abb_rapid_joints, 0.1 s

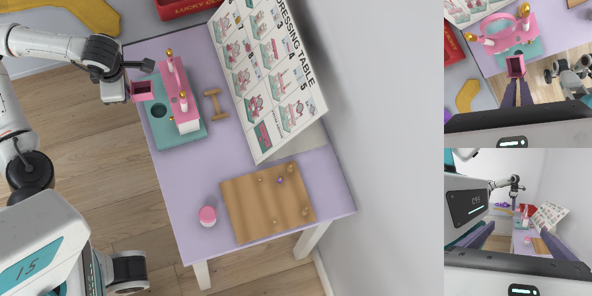R joints 23 30 11 131 -63 88 -25, 308 -92 1055, -4 99 -17, 100 4 -1, 128. L joints 78 109 -52 131 -76 107 21, 244 456 944, 4 11 -99, -6 -99 -11, 10. Torso joints 253. Base. Camera 379 -181 2350, 5 31 -95, 99 -16 0
T_ROB_R: MoveAbsJ [23.3,29.7,10.7,131.2,-62.9,87.7,-25.2], vmax, fine, tool0;
T_ROB_R: g_MoveTo 128.0;
T_ROB_L: MoveAbsJ [78.0,108.8,-52.1,131.0,-76.0,107.4,20.8], vmax, fine, tool0;
T_ROB_L: g_MoveTo 10.0;
Set_torso [252.6];
Set_base [0.0,0.0,0.0];

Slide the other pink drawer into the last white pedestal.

T_ROB_R: MoveAbsJ [23.5,29.8,10.6,131.2,-62.9,87.6,-25.1], vmax, fine, tool0;
T_ROB_L: MoveAbsJ [67.4,108.0,-53.5,130.9,-85.8,102.5,26.7], vmax, fine, tool0;
T_ROB_L: g_MoveTo 0.0;
Set_torso [251.7];
Set_base [-0.1,0.0,0.0];
